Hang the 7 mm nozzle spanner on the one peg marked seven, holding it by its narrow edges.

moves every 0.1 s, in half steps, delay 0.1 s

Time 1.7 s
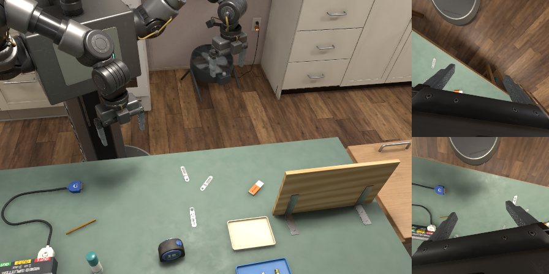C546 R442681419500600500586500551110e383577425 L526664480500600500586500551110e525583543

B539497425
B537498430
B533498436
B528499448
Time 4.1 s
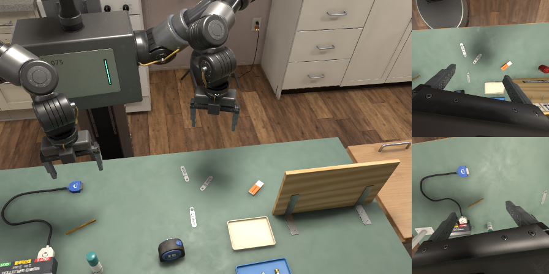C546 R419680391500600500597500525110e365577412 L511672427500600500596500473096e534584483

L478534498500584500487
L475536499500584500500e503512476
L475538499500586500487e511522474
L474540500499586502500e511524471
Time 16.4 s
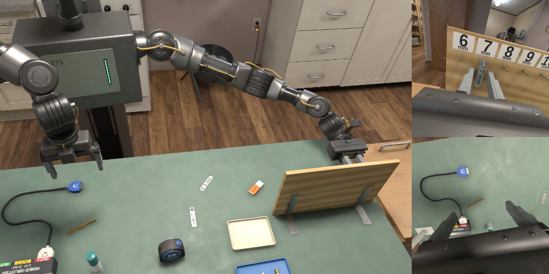C546 R419680391500600500597500525110e365577412 L625694401514500401401500486030e556681498

L490494565e492522566
L487488586
L485482599
L485476596
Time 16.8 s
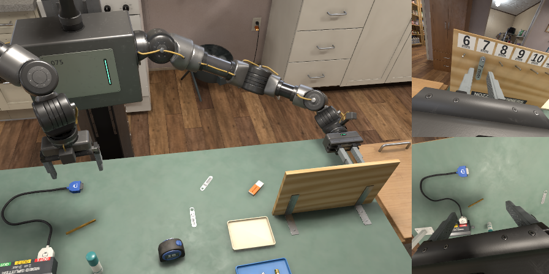C546 R419680391500600500597500525110e365577412 L623693413514500401401500486030e554685512

L488476580
L489482559
L493490534
L497496512
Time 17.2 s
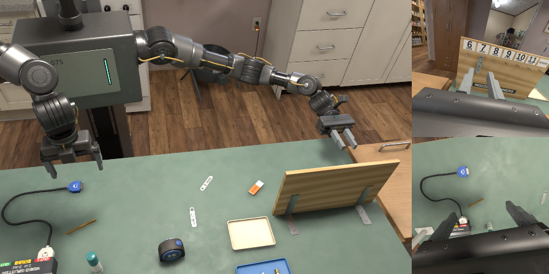C546 R419680391500600500597500525110e365577411 L621689427514500401401500486030e551686524

hold
hold
hold
hold
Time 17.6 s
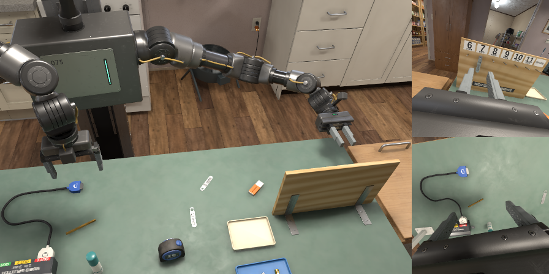C546 R419680391500600500597500525110e365577412 L621689427514500401401500486030e551686524

hold
hold
hold
hold
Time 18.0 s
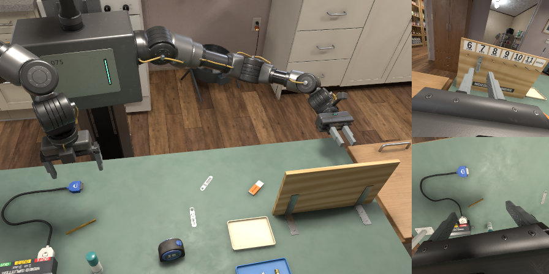C546 R419680391500600500597500525110e365577412 L621689428514500401401500486030e551686524

hold
hold
hold
hold
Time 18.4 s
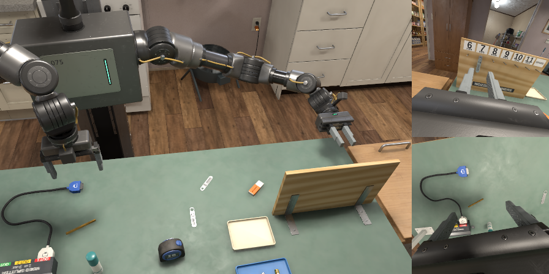C546 R419680391500600500597500525110e365577412 L621689428514500401401500486030e551686524

done
